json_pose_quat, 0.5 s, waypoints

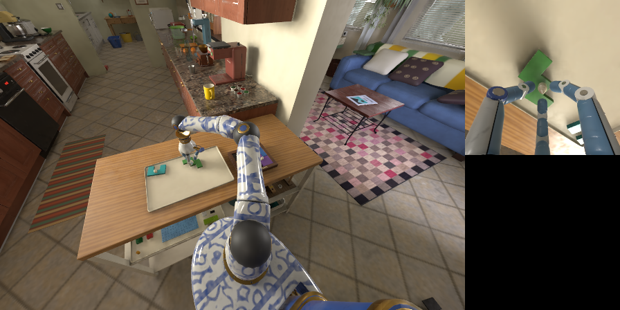R 604 -59 43, 0 0 -100, 0 100 0, 29, tips 0 -23 146, 19 11 147, -20 11 146. Base. Camera 3 103 713, 54 -41 -74, -61 -80 0
{"arm": {"position": [0.604, -0.059, 0.043], "rotation": [0.001, 0.000, -1.000, -0.001], "gripper": 0.029, "thumb": [0.000, -0.023, 0.146], "index": [0.019, 0.011, 0.147], "middle": [-0.020, 0.011, 0.146]}, "base": [0.000, 0.000, 0.000]}

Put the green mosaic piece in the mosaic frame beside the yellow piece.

{"arm": {"position": [0.604, -0.060, 0.030]}}
